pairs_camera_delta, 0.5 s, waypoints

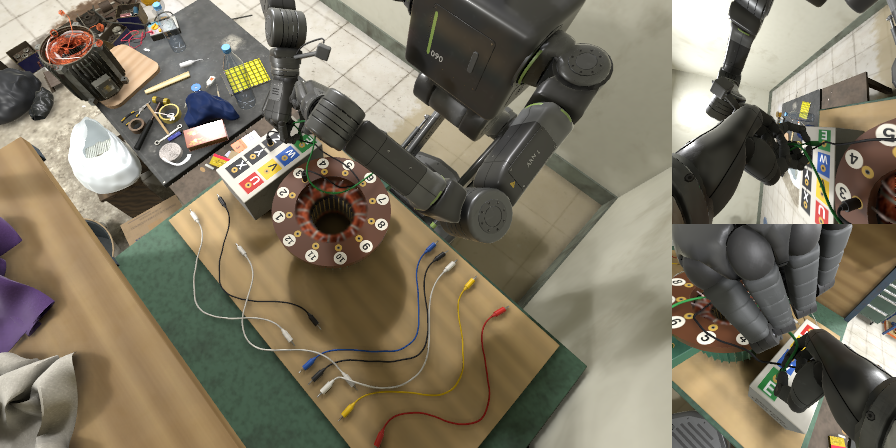R -86 -207 803, 30 49 82, -54 80 -28, 1, tips 17 34 107, 18 56 109, 6 45 63, -10 43 56, -22 42 51. L -65 -215 716, -47 19 86, -13 95 -28, 0, tips 18 -40 106, 19 -51 107, 7 -45 63, -10 -43 56, -22 -42 51. Base. Camera 832, -2 -37 -93

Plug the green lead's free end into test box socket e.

R: position x=+1 y=+4 z=+8 rotation rx=-2.4 ry=-0.1 rz=+0.1 grip=-1 thumb thumb_x=+3 thumb_y=+19 thumb_z=-11 index index_x=+4 index_y=-18 index_z=-12 middle middle_x=+0 middle_y=-1 middle_z=+1 ring ring_x=+0 ring_y=+0 ring_z=+0 little little_x=+0 little_y=+0 little_z=+0 | L: position x=+1 y=+5 z=+12 rotation rx=+0.0 ry=+0.0 rz=+0.0 thumb thumb_x=+1 thumb_y=-17 thumb_z=-12 index index_x=+4 index_y=+16 index_z=-12 middle middle_x=+0 middle_y=+0 middle_z=+0 ring ring_x=+0 ring_y=+0 ring_z=+0 little little_x=+1 little_y=+1 little_z=+0 | base forward=+0 left=+0 turn_left=+0.0
